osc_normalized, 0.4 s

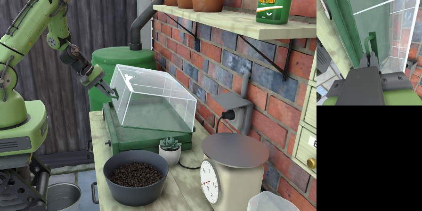R 389 178 202, 64 0 -76, 76 1 64, 10. Camera 285 -980 619, 25 89 -38, 96 -26 1

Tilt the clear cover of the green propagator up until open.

[0.307, -0.004, 0.491, -0.004, -0.163, -0.002, 0.99]
